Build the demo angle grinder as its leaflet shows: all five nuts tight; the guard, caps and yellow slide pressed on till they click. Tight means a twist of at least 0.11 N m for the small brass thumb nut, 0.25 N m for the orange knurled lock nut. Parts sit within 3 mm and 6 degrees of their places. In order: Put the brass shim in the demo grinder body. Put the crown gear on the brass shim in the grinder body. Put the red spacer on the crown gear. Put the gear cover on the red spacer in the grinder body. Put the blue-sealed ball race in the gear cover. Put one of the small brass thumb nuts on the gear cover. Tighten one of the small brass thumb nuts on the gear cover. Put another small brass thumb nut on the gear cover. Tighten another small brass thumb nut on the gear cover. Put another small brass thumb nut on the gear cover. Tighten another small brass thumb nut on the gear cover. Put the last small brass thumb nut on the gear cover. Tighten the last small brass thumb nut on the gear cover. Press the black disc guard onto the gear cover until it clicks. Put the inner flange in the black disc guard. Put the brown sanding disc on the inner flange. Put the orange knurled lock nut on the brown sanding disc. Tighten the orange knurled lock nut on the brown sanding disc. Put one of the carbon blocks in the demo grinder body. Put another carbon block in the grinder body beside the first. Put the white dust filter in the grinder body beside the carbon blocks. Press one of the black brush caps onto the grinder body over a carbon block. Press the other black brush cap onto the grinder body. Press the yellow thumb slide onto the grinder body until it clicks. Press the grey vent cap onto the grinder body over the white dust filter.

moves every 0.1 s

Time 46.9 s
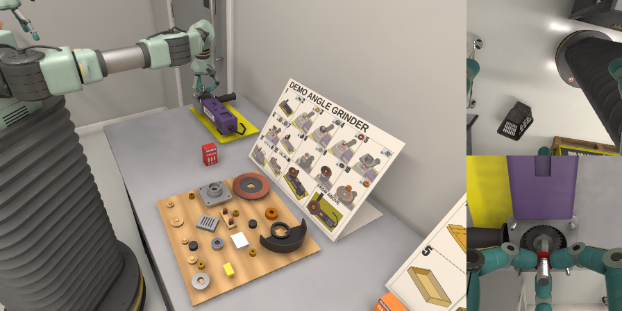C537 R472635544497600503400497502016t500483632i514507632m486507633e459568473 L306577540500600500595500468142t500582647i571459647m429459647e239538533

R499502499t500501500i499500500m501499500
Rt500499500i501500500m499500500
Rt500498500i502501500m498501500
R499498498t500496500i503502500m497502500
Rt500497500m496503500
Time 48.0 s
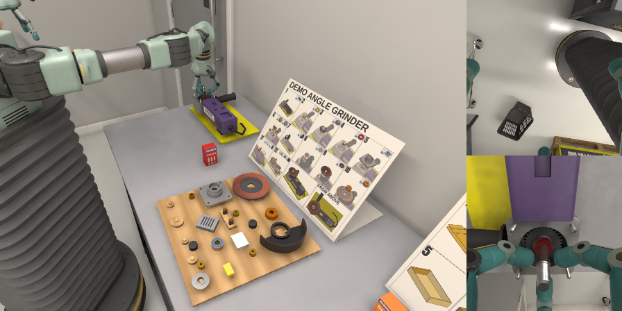C537 R472636544497600503400497502024t500480633i517510633m482510633e459568473 L306577540500600500595500468142t500582647i571459647m429459647e239538533

R499473496t500496500i504502500m497502500
R501465483t500488500i510506500m490506500
R503468466499500500500t500489500
R505476450
R506485442i503502500
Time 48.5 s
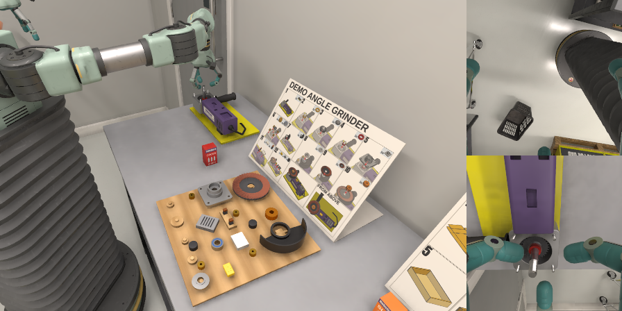C537 R473623531497600503400497502046t500468633i527515633m473516633e465561462 L306577540500600500595500468142t500582647i571459647m429459647e239538533

R507493438
R507495438499500500500
R506497437
R506498437
R506499437
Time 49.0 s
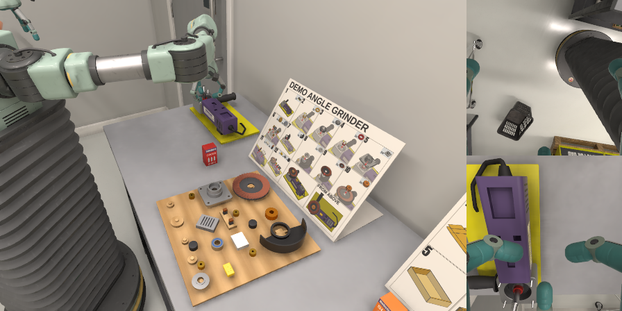C537 R477622502498600503400498502048t500468633i528516633m472516633e474561433 L306576540500600500595500468142t500582647i571459647m429459647e239538533

R506500437499500500500
R506501438499500499500
R507502438
R507503438
R506504438499500500500
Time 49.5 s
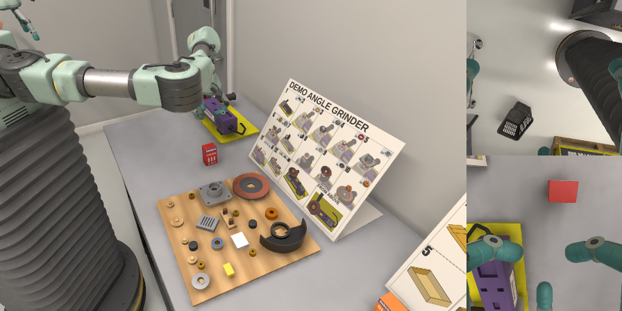C537 R481623473499600502400499502048t500468633i528516633m472516633e473565404 L306576540500600500595500468142t500582647i571459647m429459647e239538533

R506506438e484514448
R506507438e482515449
R506509439e479517451
R506510440499500499500
R506513440
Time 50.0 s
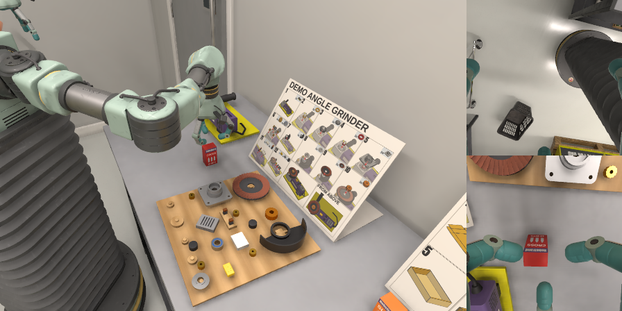C537 R485628444499600501400499502048t500468633i528516633m472516633e464572379 L306576540500600500595500468142t500582647i571459647m429459647e239538533

R506515440
R505519442e472509462
R505523446
R504527455499500499500
R503528466
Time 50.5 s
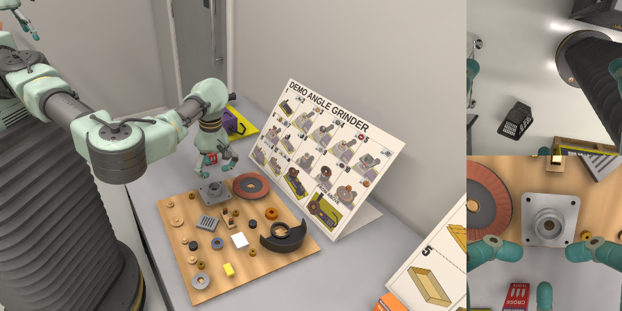C537 R488639420500600501400500502048t500468633i528516633m472516633e451576361 L306576540500600500595500468142t500582647i571459647m429459647e239538533

R501525480
R500520489
R500511496
R499504498
hold
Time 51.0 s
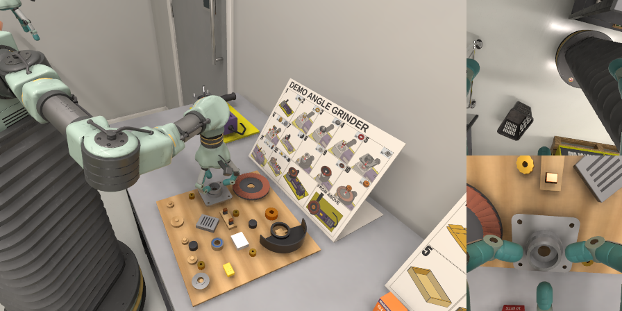C537 R488646416500600500400500502048t500468633i528516633m472516633e448578358 L306577540500600500595500468142t500582647i571459647m429459647e239538533

hold
hold
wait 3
R499498501
Re501505502
hold
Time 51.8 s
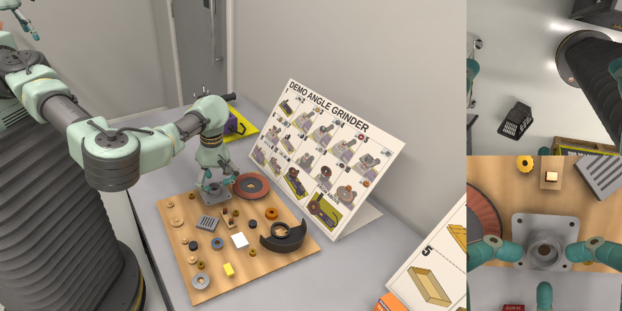C537 R488646416500600500400500502048t500468633i528516633m472516633e448579358 L306576540500600500595500468142t500582647i571459647m429459647e239538533

R499499499
hold
hold
R498503499
R498507499
R499510499
